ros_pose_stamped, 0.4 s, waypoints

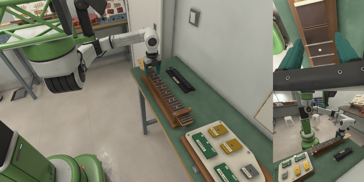R 744 236 81, 0 0 -100, 100 2 0, 65. Base. Camera 464 -490 662, 16 72 -68, 95 -30 -9
pose: {position: {x: 0.7443, y: 0.2364, z: 0.0810}, orientation: {x: 0.699, y: 0.715, z: 0.003, w: 0.000}}
gripper: {position: 0.0651}
base: {forward: 0.0000, left: 0.0000, turn_left: 0.000}

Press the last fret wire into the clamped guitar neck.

pose: {position: {x: 0.7711, y: 0.2466, z: 0.1062}, orientation: {x: 0.699, y: 0.715, z: 0.003, w: 0.000}}
gripper: {position: 0.0761}
base: {forward: -0.0001, left: 0.0000, turn_left: 0.000}
